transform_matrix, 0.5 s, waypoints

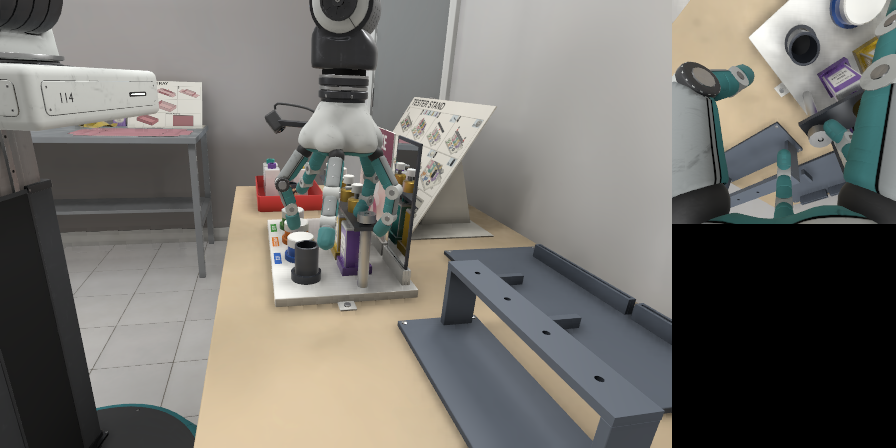R 542 -87 128, 0 0 -100, 97 26 0, 96, tips 0 -58 147, 112 -36 130, 36 37 146, -34 47 147, -113 -37 129. Base. Camera 568 -597 299, -5 94 -33, 100 7 3
matrix: -0.259 0.966 -0.001 0.542 0.966 0.259 0.000 -0.087 0.000 -0.001 -1.000 0.128; gripper: 0.096; thumb: 0.000 -0.058 0.147; index: 0.112 -0.036 0.130; middle: 0.036 0.037 0.146; ring: -0.034 0.047 0.147; little: -0.113 -0.037 0.129
base: 0.000 0.000 0.000

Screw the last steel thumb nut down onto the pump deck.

matrix: -0.255 0.967 0.003 0.540 0.967 0.255 -0.002 -0.122 -0.002 0.002 -1.000 0.128; gripper: 0.104; thumb: 0.000 -0.057 0.147; index: 0.114 -0.037 0.127; middle: 0.035 0.052 0.146
